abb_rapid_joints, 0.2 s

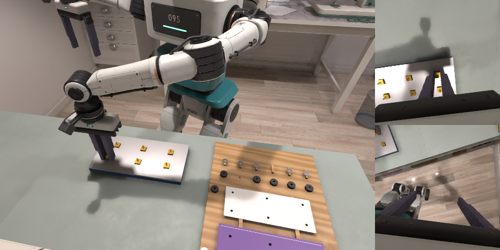R joints 118 79 -88 128 -66 110 -127, 299 -329 230, 0 0 -100, 0 -100 0, 128. L joints 95 4 -107 63 -78 77 82, 536 10 41, 0 0 -100, 41 -91 0, 17. Torso joints 318. Base. Camera 766 479 587, -61 -42 -67, -57 82 0
T_ROB_R: MoveAbsJ [118.3,79.5,-87.9,128.3,-66.4,109.7,-126.8], vmax, fine, tool0;
T_ROB_R: g_MoveTo 128.0;
T_ROB_L: MoveAbsJ [94.5,4.3,-107.1,63.4,-78.4,77.3,81.6], vmax, fine, tool0;
T_ROB_L: g_MoveTo 16.9;
Set_torso [318.4];
Set_base [0.0,0.0,0.0];

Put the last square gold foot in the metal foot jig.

T_ROB_L: MoveAbsJ [94.2,4.4,-107.2,63.5,-78.6,77.0,81.6], vmax, fine, tool0;
T_ROB_L: g_MoveTo 0.0;
Set_base [-0.2,0.0,0.0];
